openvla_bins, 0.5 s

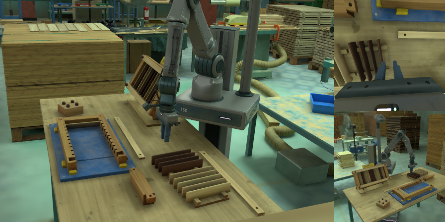R -7 107 1554, -7 91 40, -43 -39 82, 20. Base. Camera 754, 4 -94 -35

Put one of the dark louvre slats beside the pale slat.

147 156 126 121 128 124 46 128 128 128
